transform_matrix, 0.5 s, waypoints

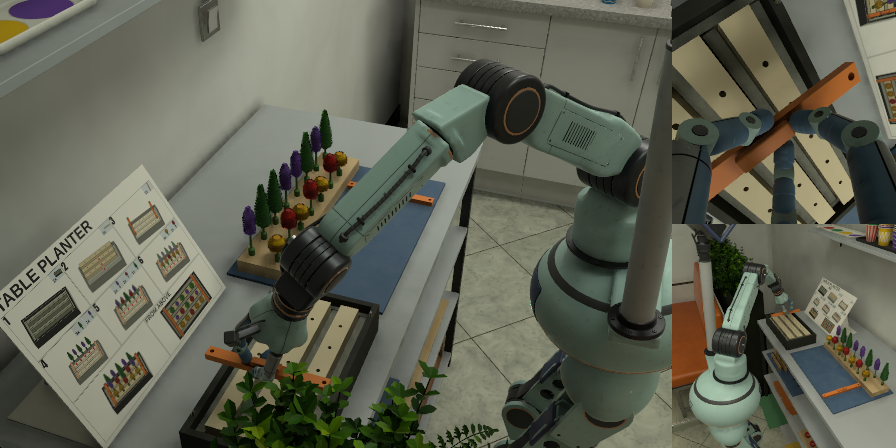R 476 498 131, 42 0 -91, 46 -86 21, 18, tips 0 -18 146, 13 7 146, -16 9 146. Base. Camera 80 1215 981, 28 -76 -59, -94 -34 0
matrix: 0.787 0.455 0.417 0.476 0.502 -0.865 -0.004 0.498 0.358 0.213 -0.909 0.131; gripper: 0.018; thumb: 0.000 -0.018 0.146; index: 0.013 0.007 0.146; middle: -0.016 0.009 0.146
base: 0.000 0.000 0.000

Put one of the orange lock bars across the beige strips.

matrix: 0.784 0.457 0.420 0.474 0.503 -0.864 0.000 0.580 0.363 0.211 -0.908 0.113; gripper: 0.003; thumb: -0.001 -0.013 0.144; index: 0.012 0.007 0.146; middle: -0.010 0.003 0.143
